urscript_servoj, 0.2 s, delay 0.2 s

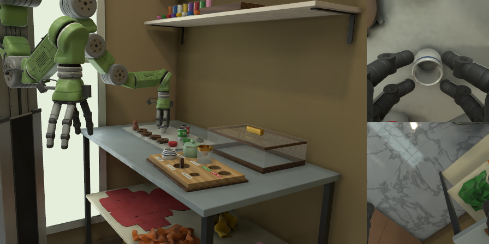R joints 36 -41 72 85 111 159 -15, 323 -372 209, 0 0 -100, 0 100 0, 126, tips 18 -74 147, 18 74 147, -18 74 147, -18 -74 147. L joints 54 17 16 60 143 113 1, 360 584 49, 0 0 -100, -3 100 0, 29, tips 19 22 146, 18 -23 146, -18 -23 146, -18 23 146. Torso joints 842. Base. Camera 737 -1198 429, -15 97 -19, 99 16 3
servoj([0.6281, -0.7074, 1.2611, 1.4813, 1.9307, 2.7703, -0.2685]) # right
rq_move(0) # right
set_thumb([0.018, -0.074, 0.147]) # right
set_index([0.018, 0.074, 0.147]) # right
set_middle([-0.018, 0.074, 0.147]) # right
set_ring([-0.018, -0.074, 0.147]) # right
servoj([0.9463, 0.2963, 0.2726, 1.0405, 2.5006, 1.9673, 0.0097]) # left
rq_move(197) # left
set_thumb([0.019, 0.022, 0.146]) # left
set_index([0.018, -0.023, 0.146]) # left
set_middle([-0.018, -0.023, 0.146]) # left
set_ring([-0.018, 0.023, 0.146]) # left
set_torso([0.842])
set_base([0.000, 0.000, 0.0000])

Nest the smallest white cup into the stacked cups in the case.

rq_move(225) # left
set_thumb([0.019, 0.014, 0.146]) # left
set_index([0.018, -0.016, 0.146]) # left
set_middle([-0.018, -0.016, 0.146]) # left
set_ring([-0.018, 0.016, 0.146]) # left
